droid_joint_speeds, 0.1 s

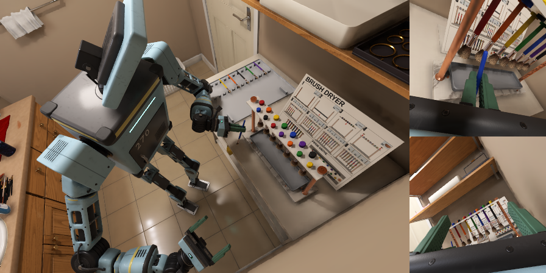R joints 29 49 -28 95 7 46 -111, 506 -249 222, 51 73 45, 86 -41 -31, 99. L joints 29 34 -53 134 -40 -93 -89, 433 219 129, 89 33 -31, 42 -84 33, 7. Torso joints 475. Base. Camera 632 -273 906, -38 42 -82, 89 41 -20

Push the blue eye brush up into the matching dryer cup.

[-0.01, 0.00, 0.00, 0.00, 0.00, 0.00, 0.00, 0.10, 0.23, -0.34, -0.28, -0.37, -1.07, -0.33, -0.96, 1.00, 0.001, 0.000, 0.000, 0.00]
